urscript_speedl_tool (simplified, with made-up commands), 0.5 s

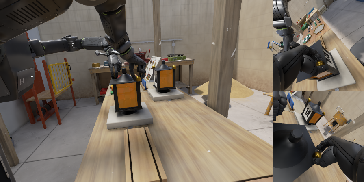R -4 118 627, 0 100 0, 80 0 60, 16, tips 11 25 104, 20 52 105, 5 55 105, -8 33 49, -18 34 44. L -131 117 727, 0 100 -1, -33 1 94, 13, tips 18 -25 103, 22 -50 105, 4 -52 105, -9 -36 47, -18 -35 42. Base. Camera 339, -2 28 96, 100 8 0

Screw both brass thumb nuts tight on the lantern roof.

right: speedl(in_tool([0.000, 0.001, 0.002, -0.01, 0.00, 0.29]), a=5)
right: rq_move(253)
right: set_thumb([0.001, 0.004, -0.002])
right: set_index([0.000, 0.000, 0.000])
right: set_middle([0.000, -0.002, -0.002])
right: set_ring([0.000, 0.002, -0.002])
right: set_little([0.000, 0.000, 0.000])
left: speedl(in_tool([0.000, 0.001, 0.000, 0.00, 0.00, 0.00]), a=5)
left: rq_move(254)
left: set_thumb([0.000, 0.000, 0.000])
left: set_index([0.000, 0.000, 0.000])
left: set_middle([0.000, 0.000, 0.000])
left: set_ring([0.000, 0.000, 0.000])
left: set_little([0.000, 0.000, 0.000])
set_base([0.000, 0.000, 0.000])
